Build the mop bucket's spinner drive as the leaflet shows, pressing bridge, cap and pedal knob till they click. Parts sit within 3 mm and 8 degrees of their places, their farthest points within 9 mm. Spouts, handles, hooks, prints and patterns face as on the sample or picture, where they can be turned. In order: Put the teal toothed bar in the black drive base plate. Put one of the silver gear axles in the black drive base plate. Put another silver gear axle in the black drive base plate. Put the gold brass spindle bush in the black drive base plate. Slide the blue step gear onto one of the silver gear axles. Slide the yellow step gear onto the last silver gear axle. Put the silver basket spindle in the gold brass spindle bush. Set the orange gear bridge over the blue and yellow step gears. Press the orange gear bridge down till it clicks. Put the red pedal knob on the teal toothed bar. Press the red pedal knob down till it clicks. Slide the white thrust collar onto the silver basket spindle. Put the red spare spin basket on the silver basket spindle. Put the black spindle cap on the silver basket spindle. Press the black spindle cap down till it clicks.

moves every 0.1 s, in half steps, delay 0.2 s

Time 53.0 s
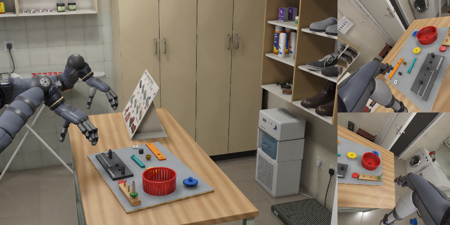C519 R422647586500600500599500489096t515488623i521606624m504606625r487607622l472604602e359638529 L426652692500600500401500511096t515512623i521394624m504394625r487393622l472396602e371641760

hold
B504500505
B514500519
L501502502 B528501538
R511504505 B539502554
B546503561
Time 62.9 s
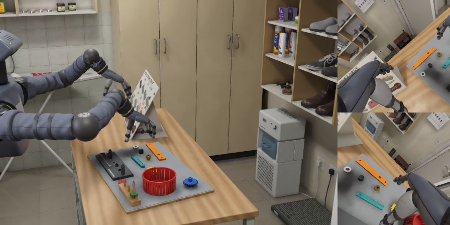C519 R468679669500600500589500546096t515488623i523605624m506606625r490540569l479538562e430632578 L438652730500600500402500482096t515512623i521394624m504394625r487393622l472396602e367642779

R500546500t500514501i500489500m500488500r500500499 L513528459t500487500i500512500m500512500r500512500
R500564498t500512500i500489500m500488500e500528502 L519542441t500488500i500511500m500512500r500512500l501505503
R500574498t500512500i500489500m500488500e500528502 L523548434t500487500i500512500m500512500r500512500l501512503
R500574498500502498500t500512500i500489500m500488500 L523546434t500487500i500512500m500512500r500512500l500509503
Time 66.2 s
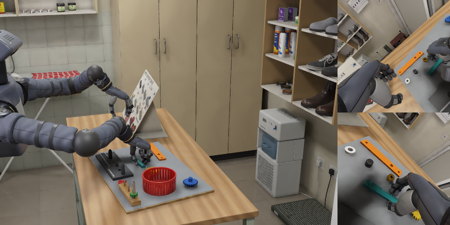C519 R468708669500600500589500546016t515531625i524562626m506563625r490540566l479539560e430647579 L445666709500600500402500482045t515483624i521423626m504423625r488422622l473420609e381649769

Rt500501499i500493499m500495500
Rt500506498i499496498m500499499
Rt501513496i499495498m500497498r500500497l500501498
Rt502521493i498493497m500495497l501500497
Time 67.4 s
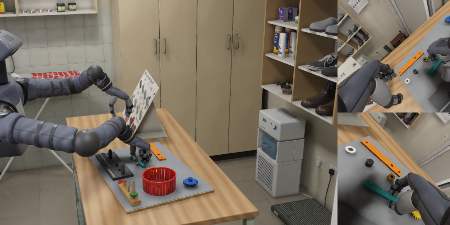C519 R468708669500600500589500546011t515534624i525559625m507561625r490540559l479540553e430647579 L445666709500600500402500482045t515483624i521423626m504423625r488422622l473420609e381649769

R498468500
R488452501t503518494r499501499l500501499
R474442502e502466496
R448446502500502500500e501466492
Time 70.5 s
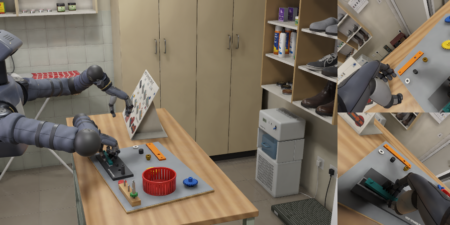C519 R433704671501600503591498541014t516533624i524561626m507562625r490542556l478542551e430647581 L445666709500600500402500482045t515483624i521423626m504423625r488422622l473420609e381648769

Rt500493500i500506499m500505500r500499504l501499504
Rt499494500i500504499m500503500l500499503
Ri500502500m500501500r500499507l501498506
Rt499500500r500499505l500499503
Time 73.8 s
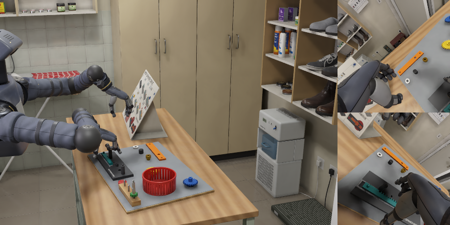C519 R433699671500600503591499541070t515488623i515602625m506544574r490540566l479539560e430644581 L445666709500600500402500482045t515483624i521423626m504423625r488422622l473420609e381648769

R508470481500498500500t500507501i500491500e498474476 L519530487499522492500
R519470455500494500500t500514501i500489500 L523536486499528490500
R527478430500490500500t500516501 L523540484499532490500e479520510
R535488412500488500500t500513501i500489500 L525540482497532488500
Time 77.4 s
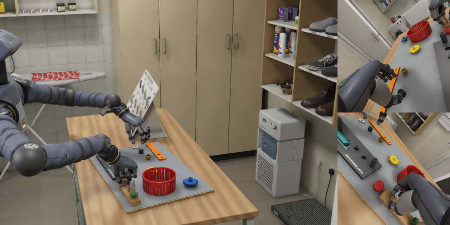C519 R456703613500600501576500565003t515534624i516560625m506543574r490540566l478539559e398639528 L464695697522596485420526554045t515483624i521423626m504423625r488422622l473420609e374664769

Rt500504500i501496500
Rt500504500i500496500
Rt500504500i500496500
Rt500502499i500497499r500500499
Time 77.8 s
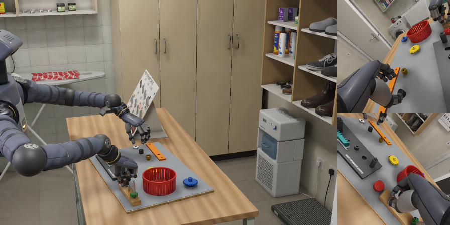C519 R456703613500600501576500565000t515537624i516556626m506543574r490540566l478539559e398639528 L464695697522596485420526554045t515483624i521423626m504423625r488422622l473420609e374664769

Rt500506497i501493497m500500497r500500497l501500498
hold
Rt501508498i501493498m500500497r500500497l501501497
Rm500500497r500500497
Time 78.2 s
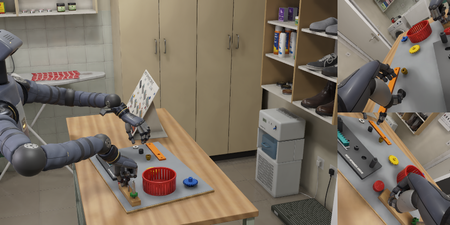C519 R456703612500600501576500565000t515538624i516555625m506544572r490540564l479539558e398639528 L464695697522596485420526554045t515483624i521423626m504423625r488422622l473420609e374664769

Rm500500497l500500498
Rm500500497r500500497l500500498
R500496500
R500484500m500500497r500501497l501501498
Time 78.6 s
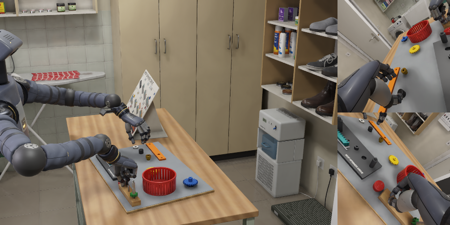C519 R456703613500600501576500565000t515538624i516555626m506544569r490540561l479540555e398639528 L464695697522596485420526554045t515483624i521423626m504423625r488422622l473420609e374664769

R500466502
R498450504
R495440510500498500500m500501498r500501499l500501499
R492444529500494500500
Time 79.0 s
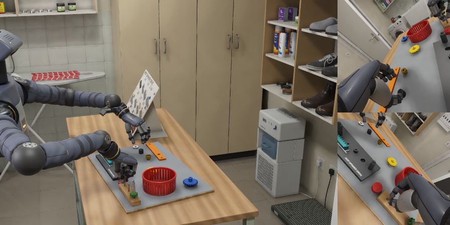C519 R456696613500600501576500565000t515538624i516555626m506544566r490541559l479541553e397637528 L464695697522596486420526554045t515483624i521423626m504423625r488422622l473420609e374664769

R484456553500490498500
R478474577502488498500e540488531
R475488590502484498500e553490546
R470498598502482498500e556496552
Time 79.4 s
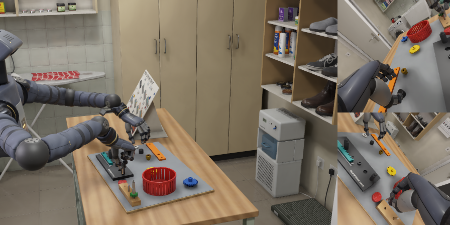C519 R453687623501600501571498570000t515538624i516555626m506545565r490542558l479541553e403634532 L464695697522596486420526554045t515483624i521423626m504423625r488422622l473420609e374664769

R468500598504482498500
R469500596504484498500
R471498596502484496500
R471498596502482496500e549502572
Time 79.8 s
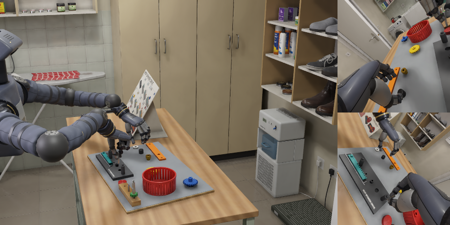C519 R447686645502600504562496579000t515538624i516555626m506545565r490542558l479541553e415634545 L464695697522596486420526554045t515483624i521423626m504423625r488422622l473420609e374664769

R471502594504482498500e543500571
R476514576504486498500
R484528555502492498500
R489538533502494498500
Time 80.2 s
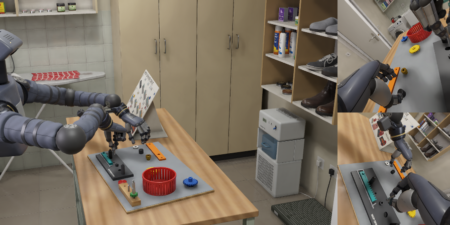C519 R441687664503600506551494586000t515538624i516555626m506545565r490542558l479541553e424635560 L464695698522596485420526554045t515483624i521423626m504423625r488422622l473420609e374664769

R495544518
R498542506
R498534502
R498520500
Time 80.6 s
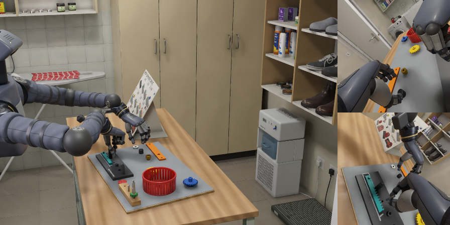C519 R439696669503600506549493587000t515538624i516555626m506545565r490542558l479541553e426641564 L464695697522596486420526554045t515483624i521423626m504423625r488422622l473420609e374664769

hold
hold
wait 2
R504500500500500504500
R506502498498500506500
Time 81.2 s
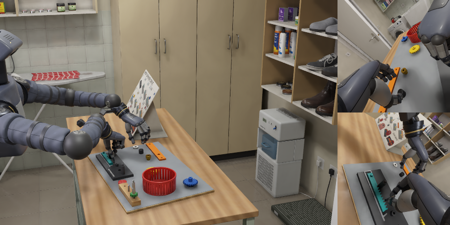C519 R439699669503600507549493587000t515538624i516555626m506545565r490542558l479541553e426643564 L464695697522596485420526554045t515483624i521423626m504423625r488422622l473420609e374664769

R504504498
R500504500500500502500
R500504500
R500504500
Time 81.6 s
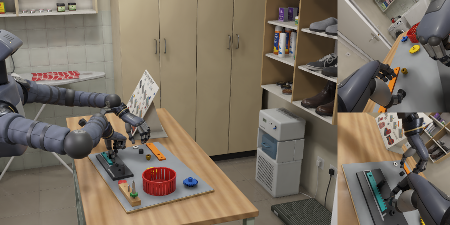C519 R440699669501600506549495587000t515538624i516555626m506545565r490542558l479541553e426643565 L464695697522596485420526554045t515483624i521423626m504423625r488422622l473420609e374664769

hold
hold
hold
hold
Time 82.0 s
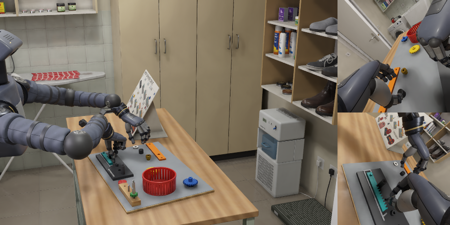C519 R440700669500600506549495587000t515539624i516555626m506545565r490542558l479541553e426643565 L464695697522596485420526554045t515483624i521423626m504423625r488422622l473420609e374664769

hold
R500502500
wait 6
R500500500
R500496500
R498496500
R496498502
R496500502
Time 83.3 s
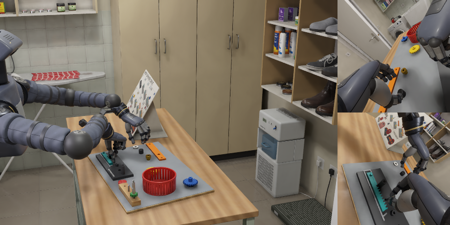C519 R440699669500600506549495587000t515539624i516555626m506545565r490542558l479541553e426643565 L464695697522596485420526554045t515483624i521423626m504423625r488422622l473420609e374664769

hold
R498502500
hold
R500504500
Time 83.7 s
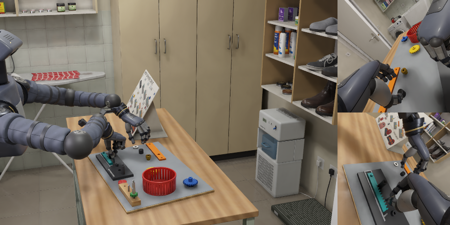C519 R439699669500600506549495587000t515539624i516555626m506545565r490542558l479541553e426643565 L464695697522596485420526554045t515483624i521423626m504423625r488422622l473420609e374664769

hold
R500502500
hold
hold
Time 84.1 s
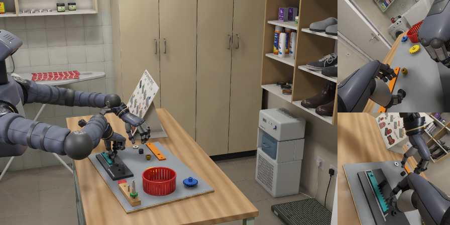C519 R439700670500600506549495587000t515539624i516555626m506545565r490542558l479541553e426643565 L464695697522596485420526554045t515483624i521423626m504423625r488422622l473420609e374664769

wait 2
R500504500
R500506500
R500508500
R500510500
hold
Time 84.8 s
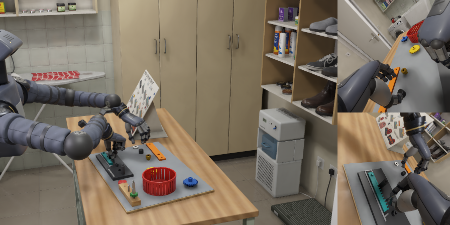C519 R439701670500600506549495587000t515539624i516555626m506545565r490542558l479541553e426644565 L464695697522596485420526554045t515483624i521423626m504423625r488422622l473420609e374664769

hold
hold
R500502500
R500500500e502490504
Re502490502
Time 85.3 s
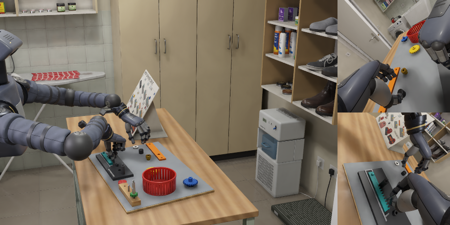C519 R439701670500600506549495587000t515539624i516555626m506545565r490542558l479541553e426644565 L464695697522596485420526554045t515483624i521423626m504423625r488422622l473420609e374664769

Rt502505498i501494498r500501499
Rt500502499i500498499r500500499
Rt500499500i500501500r500499500
Rt500498500i500502500r500500501
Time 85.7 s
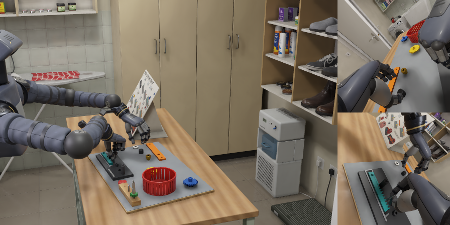C519 R439701670500600506549495587000t515538624i516555626m506545565r490542558l479541552e426643565 L464695697522596485420526554045t515483624i521423626m504423625r488422622l473420609e374664769

Rt500497500i500504500
Rt500496500i499504500
Rt500495500i499505500m500500502r500499503l500498502
Rm500499507r500498503l500498503
Rr500498504l500499502
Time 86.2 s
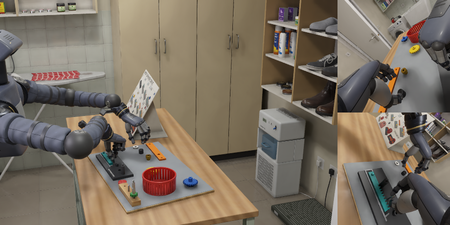C519 R439701670500600506549495587004t515533624i516560626m507545565r490542559l479541553e426643565 L464695697522596485420526554045t515483624i521423626m504423625r488422622l473420609e374664769

Rm500501504r500498503l500500502
Rm500500502r500500502
Rm500500502r500500502l500500502
hold
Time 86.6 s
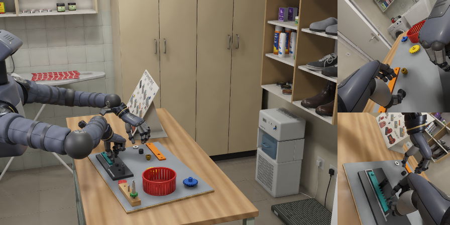C519 R439701670500600506549495587007t515531624i515562626m507544572r490540564l478540556e426643565 L464695697522596485420526554045t515483624i521423626m504423625r488422622l473420609e374664769

Rm500500502r500500502l500500502
hold
R500496500r500501501l500500502
R500482500l501499502
R500462498
R503438488
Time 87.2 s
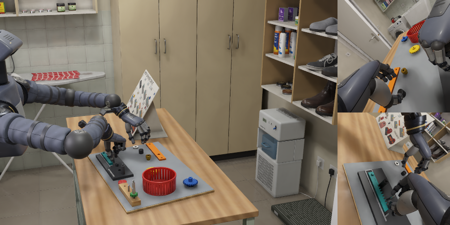C519 R439700670500600506549495587007t515531624i515562626m507544574r490540566l478539559e426642565 L464695697522596485420526554045t515483624i521423626m504423625r488422622l473420609e374664769

R508422475t500498500i500502500
R516434449498500500500
R524456422
R529484406498498502500e456486424
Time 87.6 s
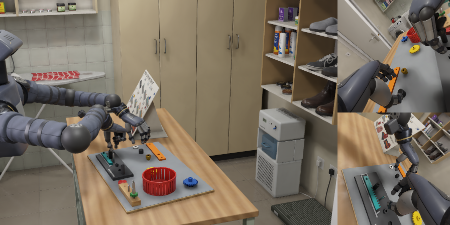C519 R441686664501600505549495587008t515530624i515563625m507544574r491540566l479539560e424634559 L464695698522596485420526554045t515483624i521423626m504423625r488422622l473420609e374664769

R532504400498498502500e450496424
R534512398496500500500e447506428
R534514398e445508436
R534514398
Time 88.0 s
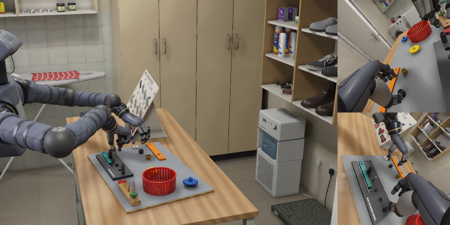C519 R448685642501600504549497587009t515529624i515564626m507544574r491540566l479539560e413634543 L464695697522596485420526554045t515483624i521423626m504423625r488422622l473420609e374664769

R532516398498500502500
R534514398496500500500
R532514400496500500500
R529516406
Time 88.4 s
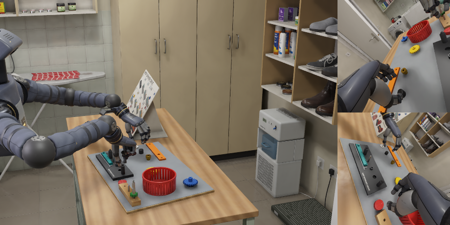C519 R455688620500600502549498587009t515529624i515564626m507544574r491540566l479539560e401635531 L464695697522596485420526554045t515483624i521423626m504423625r488422622l473420609e374664769

R526520416496500500500
R518528447
R508532479
R502520496
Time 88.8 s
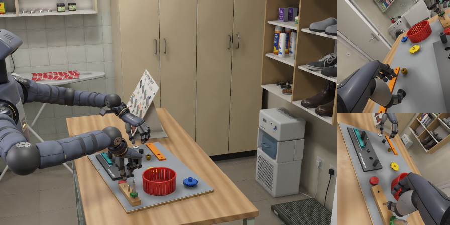C519 R461693603500600500549500587009t515529624i515564626m507544574r491540566l479539560e394637526 L464695697522596486420526554045t515483624i521423626m504423625r488422622l473420609e374664769

R500506500
hold
hold
hold
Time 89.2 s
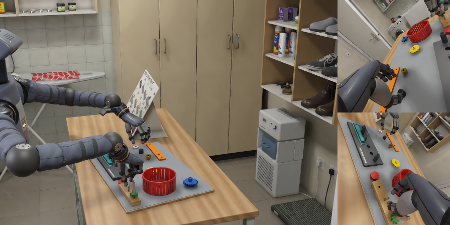C519 R461695602501600500549500587009t515529624i515564626m507544574r491540566l479539560e394638526 L464695697522596486420526554045t515483624i521423626m504423625r488422622l473420609e374664769

hold
R500514502
R500528504
R500534502502498502500
R500530500e504504502
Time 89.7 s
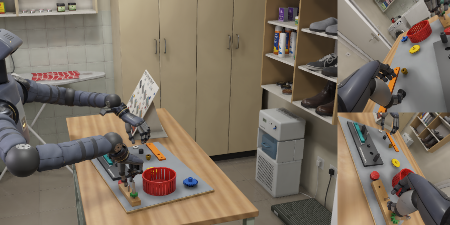C519 R461697602501600500549500587009t515529624i515564626m507544574r491540566l479539560e394639526 L464695697522596485420526554045t515483624i521423626m504423625r488422622l473420609e374664769

R500518500500500500500e504500502
Re504496502
R498500502
Rt500504500i500495500
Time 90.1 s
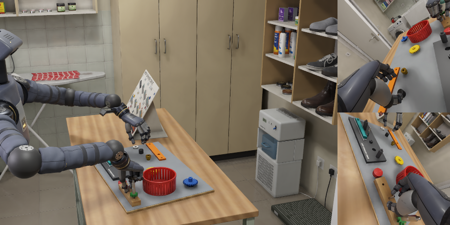C519 R461703602500600500549500587009t515529624i515564626m507544574r491540566l479539560e395639527 L464695697522596486420526554045t515483624i521423626m504423625r488422622l473420609e374664769

Rt500505500
Ri500494500
Rt501504500i501494500
Rt501504500i501494500
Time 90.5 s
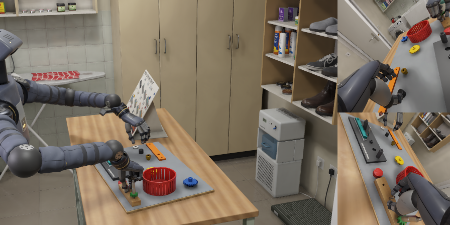C519 R461703603500600500549500587003t515534624i516559626m507544574r491540566l479539560e395639527 L464695697522596486420526554045t515483624i521423626m504423625r488422622l473420609e374664769

Rt500504500i501494500
Rt500504500i501495499
Rt500502499l500500499
Rt501507498i501492497m500500497r500500497l500500498
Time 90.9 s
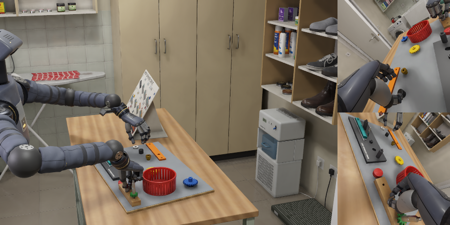C519 R461702603500600500549500587000t515536625i516555626m507544574r491540566l479539560e395639527 L464695697522596485420526554045t515483624i521423626m504423625r488422622l473420609e374664769

Rt501507497i501493497l500500497
Rt501508497i501492497m500500497
Rm500500497r499500497l501500497
Rm500500497
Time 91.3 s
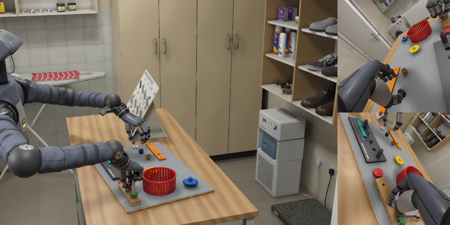C519 R461702603500600500549500587000t515537624i517553626m507544571r491540563l479539557e395639527 L464695697522596485420526554045t515483624i521423626m504423625r488422622l473420609e374664769

Rt501507498m500500497r500500497l501501498
Rm500500497r500501497l500501498
R500496500
R500484500m500500497l500501498
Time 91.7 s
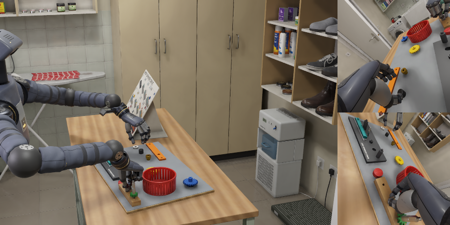C519 R461703603500600500549500587000t515537624i516553626m507544568r490540560l479539555e395639527 L464695697522596485420526554045t515483624i521423626m504423625r488422622l473420609e374664769

R500466500
R498450502r500501499l500501499
R497440510
R492442531
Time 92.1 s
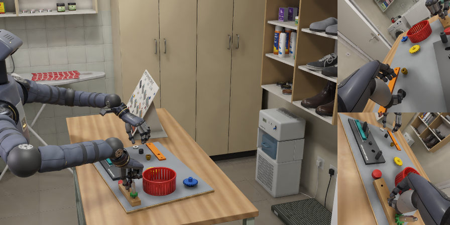C519 R461698603500600500549500587000t515537624i516553626m507544565r490541558l479541553e394637526 L464695697522596486420526554045t515483624i521423626m504423625r488422622l473420609e374664769

R484452553502500500500
R476470574502500498500
R471484590502500498500
R468492598504500498500e545492538
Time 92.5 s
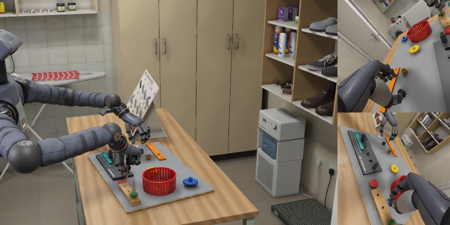C519 R459686611500600501549499587000t515537624i516553626m507544565r490542558l478541552e398635529 L464695697522596486420526554045t515483624i521423626m504423625r488422622l473420609e374664769

R470494600504500498500e549490542
R470494598504500498500e550490548
R468494598
R468494598502500498500
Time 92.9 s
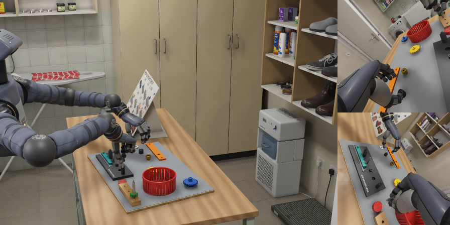C519 R451684635502600504549496587000t515537624i516553626m507544565r490542558l478541552e409633538 L464695697522596486420526554045t515483624i521423626m504423625r488422622l473420609e374664769

R471496594504500496500
R476508578
R481524559
R487536537502500500500e520512532
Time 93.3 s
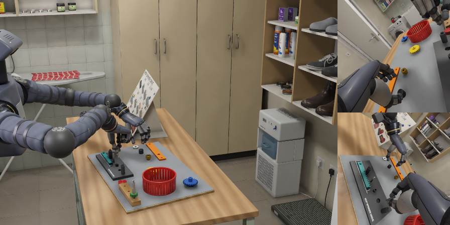C519 R446684653503600505548494587000t515537624i516553626m507544565r490542558l478541552e419634551 L464695697522596486420526554045t515483624i521423626m504423625r488422622l473420609e374664769

R494544520
R498542506
R498536500
R500520500
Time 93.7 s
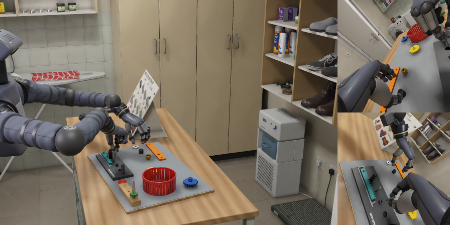C519 R443692660503600506548493587000t515537624i516553626m507544565r490542558l478541552e422638556 L464695697522596485420526554045t515483624i521423626m504423625r488422622l473420609e374664769

R500506500
hold
hold
hold
